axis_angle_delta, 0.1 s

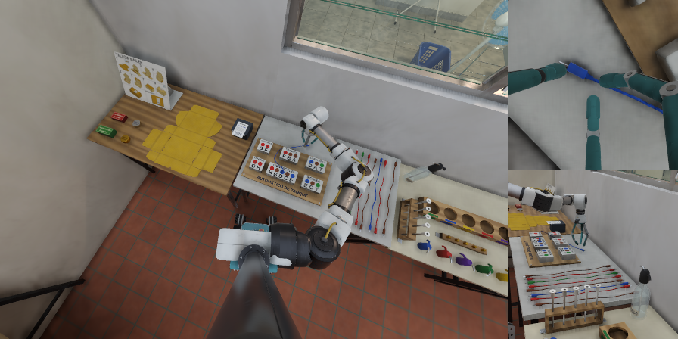R 668 -306 51, 0 -4 -100, -15 99 -4, 34, tips 0 -40 200, 13 7 200, -13 8 199. Base. Camera 44 -4 1107, 36 3 -93, 8 -100 0

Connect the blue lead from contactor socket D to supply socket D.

position: 0.0 0.0 -0.9; rotation: 0.14 -0.99 0.10 0.3; thumb: 0.0 0.0 0.0; index: 0.0 0.0 0.0; middle: 0.0 0.0 0.0
base: 0.0 0.0 0.0
